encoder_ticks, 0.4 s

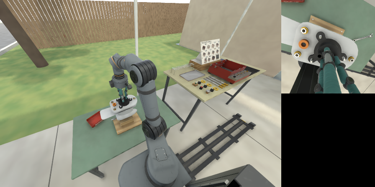R joints 18 -28 13 93 -25 87 -79, 540 16 343, 1 0 -100, 90 -43 1, 28. Torso joints 642. Base. Camera 15 131 863, 66 -34 -67, -45 -89 0
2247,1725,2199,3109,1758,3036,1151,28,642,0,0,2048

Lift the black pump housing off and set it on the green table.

2245,1727,2196,3096,1750,3055,1143,0,642,0,0,2048
